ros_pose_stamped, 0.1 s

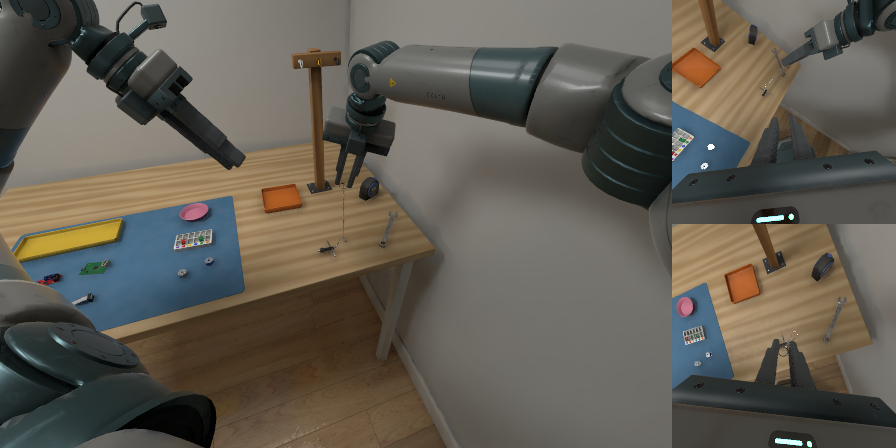R 625 300 230, 18 29 -94, 36 -91 -21, 18. L 422 415 347, 38 -44 -81, -8 -89 45, 20. Camera 128 46 582, 66 37 -66, 49 -87 0
right_pose: {position: {x: 0.6250, y: 0.3000, z: 0.2297}, orientation: {x: -0.970, y: -0.171, z: -0.113, w: 0.127}}
right_gripper: {position: 0.0182}
left_pose: {position: {x: 0.4224, y: 0.4154, z: 0.3468}, orientation: {x: 0.952, y: 0.007, z: 0.198, w: 0.232}}
left_gripper: {position: 0.0198}

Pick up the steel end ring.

right_pose: {position: {x: 0.6158, y: 0.3167, z: 0.2991}, orientation: {x: -0.972, y: -0.106, z: -0.126, w: 0.167}}
right_gripper: {position: 0.0087}
left_pose: {position: {x: 0.4378, y: 0.3899, z: 0.3559}, orientation: {x: 0.915, y: 0.022, z: 0.268, w: 0.300}}
